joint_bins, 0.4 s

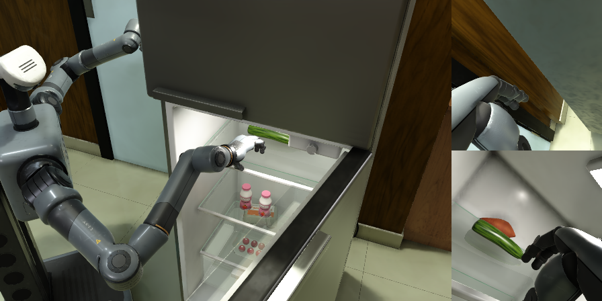R joints 32 65 -21 116 54 -43 23, 660 -202 848, 48 24 -85, 74 41 53, 60, tips 17 9 124, 27 85 125, 6 86 125, -16 86 121. L joints 42 85 -12 116 78 -87 39, 560 335 915, 0 0 -100, -100 0 0, 96, tips 17 13 122, 29 -106 124, 6 -107 125, -18 -107 121. Torso joints 374. Camera 201 -1128 1600, 31 76 -58, 92 -38 0

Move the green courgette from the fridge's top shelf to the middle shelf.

175 80 89 82 87 129 123 160 128 128 128 128 128 128 128 128 128 128 128 128 128 128 128 128 128 128 128 255 128 128 128 128 128 128 128 128 128 128 128 128 128
